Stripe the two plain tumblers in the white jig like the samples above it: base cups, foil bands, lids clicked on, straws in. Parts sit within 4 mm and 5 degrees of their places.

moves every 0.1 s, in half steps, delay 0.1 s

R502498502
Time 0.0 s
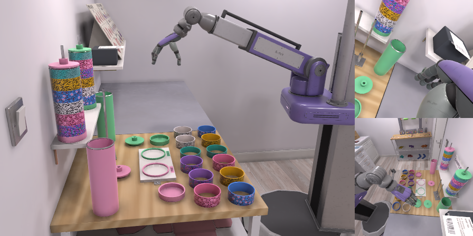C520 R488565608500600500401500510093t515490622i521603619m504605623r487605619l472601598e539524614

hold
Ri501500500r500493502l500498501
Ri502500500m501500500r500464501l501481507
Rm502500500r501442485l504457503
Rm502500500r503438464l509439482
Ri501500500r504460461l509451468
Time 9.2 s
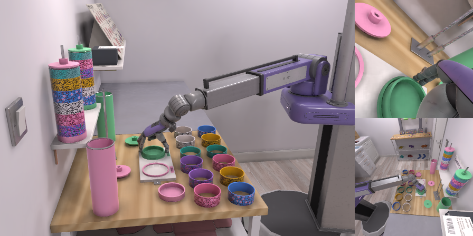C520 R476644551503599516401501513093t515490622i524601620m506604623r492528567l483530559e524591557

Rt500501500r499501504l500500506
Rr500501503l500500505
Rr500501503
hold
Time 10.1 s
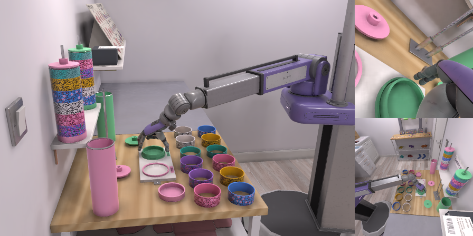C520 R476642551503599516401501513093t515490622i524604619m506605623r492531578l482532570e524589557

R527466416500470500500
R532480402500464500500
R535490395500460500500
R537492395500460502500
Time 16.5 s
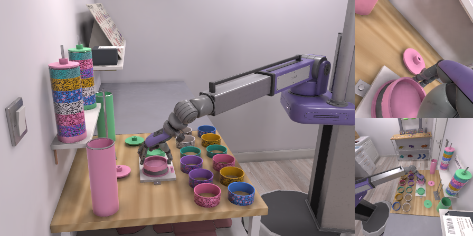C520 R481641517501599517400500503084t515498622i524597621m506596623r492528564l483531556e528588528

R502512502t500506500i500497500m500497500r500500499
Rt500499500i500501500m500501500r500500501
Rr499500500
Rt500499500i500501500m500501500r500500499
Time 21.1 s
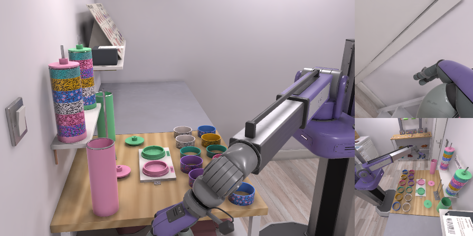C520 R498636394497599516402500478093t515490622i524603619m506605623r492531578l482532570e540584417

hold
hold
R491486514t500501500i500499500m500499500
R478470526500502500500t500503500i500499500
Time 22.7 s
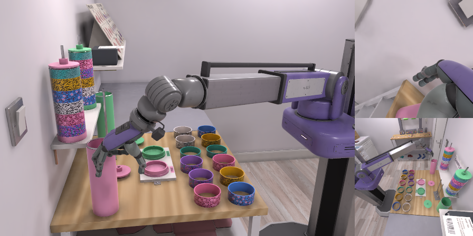C520 R465599430499599516400500491091t515495622i524600620m506601623r491531579l482532571e513553443

R445448585502510501500r500500499
R448454590502510501500
R451462591500510500500
R455468588499510502500
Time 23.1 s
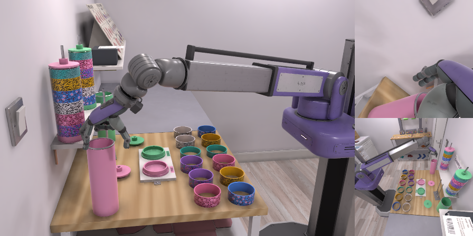C520 R455590445500599517400500497091t515495622i524600620m506601622r491531579l482532571e503544456

R464478572500508500500
R475484553502506501500
R488490530
hold
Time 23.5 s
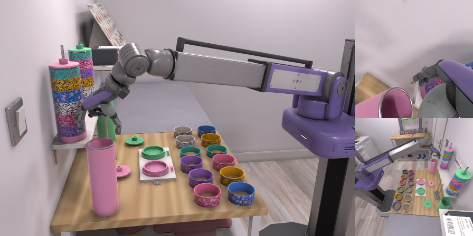C520 R446585461501599517400500503091t515495622i524600620m506601622r491531579l482532571e495540468

hold
hold
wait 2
R503514503
R504530501
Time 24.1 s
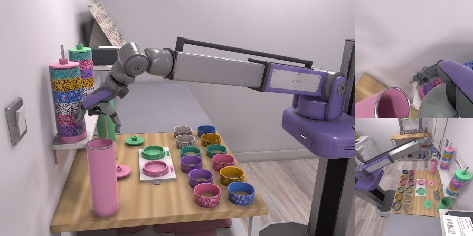C520 R446585461500598517400500503091t515495622i524600620m506601622r491531579l482532571e495540468

R504548501
R504556501
R503550503
R501538503
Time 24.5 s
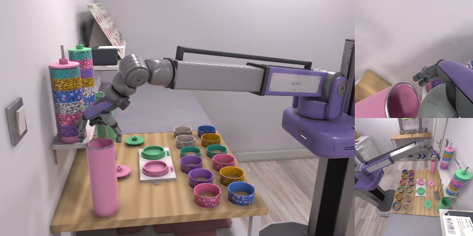C520 R447594461500598517400500503091t515495622i524600620m506601622r491531579l482532571e496548468

R501518503
hold
R503498503
Rt500504500i500489503m500495500
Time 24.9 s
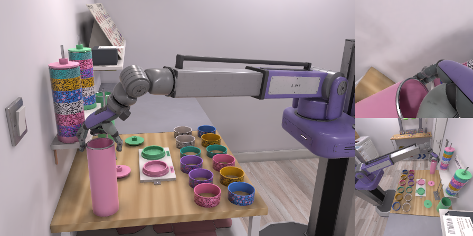C520 R447600461500598517400500503091t515495622i524600620m506601622r491531579l482532571e496553469

Rt500507500m500492500
Rt500510500m500489500
Rt499500500i500507498m500494500
Rt500501500i499500500m500499500
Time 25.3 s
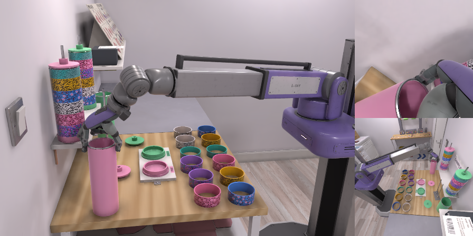C520 R447600461500598517400500503080t515499622i524593622m506594622r491531579l482532571e496553469

Rt500511501i499492502m500496501r500500497l500500498
Rt501524500i499484503m500490500r500499496l501499497
Rt502532498i499482502m500486499r500499496l502499496
Ri499485502r500499496l502500496
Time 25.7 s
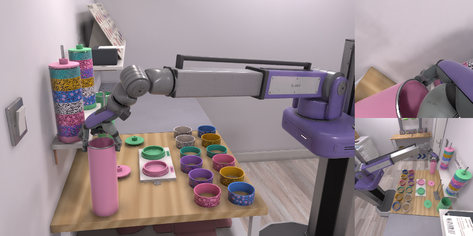C520 R447600461500598517400500503077t515500622i524592622m506590623r492531577l482532569e496553469

Rt502534496i499485501m500488498r500499496l502500496
Rr500499496l501499496
Rt503533497m500488499r500499496l501499496
Rt503532497m500487499r500499496l501499496
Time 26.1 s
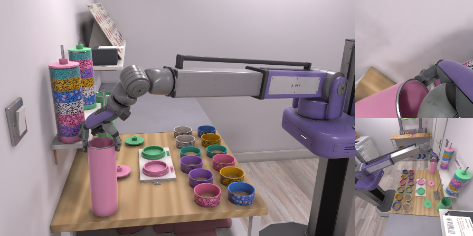C520 R447600461500598517400500503074t514501622i524591623m506589623r492530573l483531564e496553469

R501494503t503530497i498487501m500487499r500499496
R501478503t503527498i498489501m500489499r500499496l500500498
R505458504t502524498i499490501m500490499r500499496l500501498
R515438518500504500500t501523498i499491501m500491499r500500496
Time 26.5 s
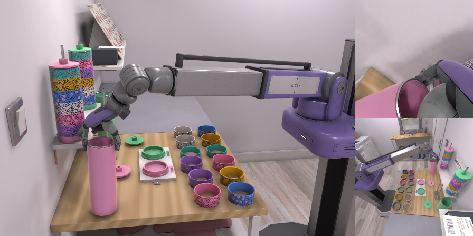C520 R447598461501598518400500503074t516501622i524591622m506589623r492528568l483530559e496552469

R529428538498506499500t501522499m500492500l500501499
R546444563498510499500t500521499i499492501r500500497l500501499
R558464582501512498500r500500497
R564480590501514498500i499491501
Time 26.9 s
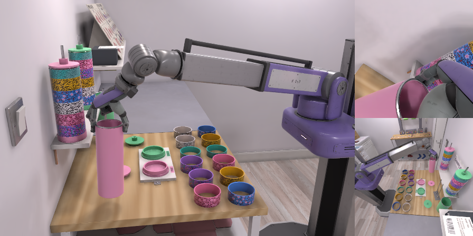C520 R452587468501599517400500507075t516501622i524591622m506590623r492528565l483531557e501542474

R563484594501512498500t500523498i499490501m500491499
R562490596501510498500
R559494597501510498500
R557498598501508498500t501522499
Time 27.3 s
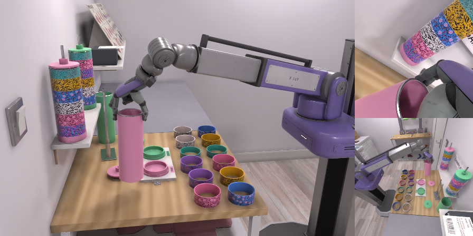C520 R466585488504599516401501516075t515501622i524591622m506590623r492528564l483531556e512540489

R552502599501506498500
R549508597501504498500
R544510594
R535510576
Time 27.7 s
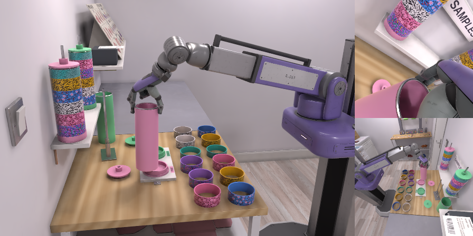C520 R476586508505599516402502519075t515501622i524591622m506590623r492528564l483531556e523541506

R523506555
R513502530t500521499i499491501
hold
hold
